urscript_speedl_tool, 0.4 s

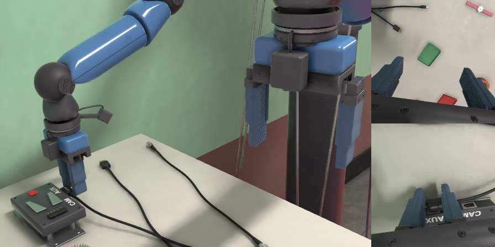R -255 488 826, 2 100 0, 68 -1 -73, 29. L 117 239 474, 0 100 0, 81 0 -59, 94. Base. Camera 530, -2 40 92, 100 5 0

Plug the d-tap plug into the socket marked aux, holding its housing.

speedl(in_tool([-0.012, 0.000, -0.001, 0.00, 0.00, 0.00]), a=5) # right
rq_move(255) # right
speedl(in_tool([0.000, 0.000, 0.000, 0.00, 0.00, 0.00]), a=5) # left
rq_move(0) # left
set_base([0.000, 0.000, 0.000])
